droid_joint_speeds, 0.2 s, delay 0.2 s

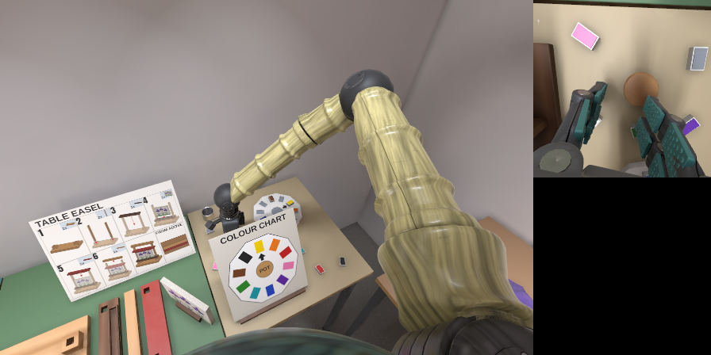R joints 98 29 43 105 86 45 -4, 665 -123 60, 0 3 -100, 98 -21 -1, 50. Torso joints 816. Base. Camera 126 -33 889, 66 -28 -69, -39 -92 0

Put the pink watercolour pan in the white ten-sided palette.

[-0.12, -0.30, 0.09, 0.03, -0.21, 0.04, 0.96, 0.55, 0.010, 0.000, 0.000, 0.00]
